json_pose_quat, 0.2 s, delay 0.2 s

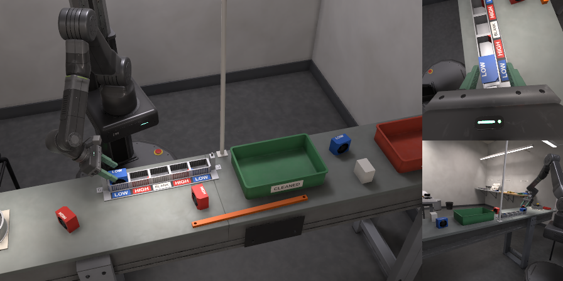R 472 -182 834, 24 61 -76, 93 -37 0, 56. Base. Camera 1651 -447 2097, -63 35 -69, 49 87 -1
{"arm": {"position": [0.472, -0.182, 0.834], "rotation": [0.197, -0.775, -0.527, -0.287], "gripper": 0.056}, "base": [0.000, 0.000, 0.000]}

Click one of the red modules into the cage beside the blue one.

{"arm": {"position": [0.505, -0.268, 0.860], "rotation": [0.138, -0.861, -0.364, -0.328], "gripper": 0.076}}
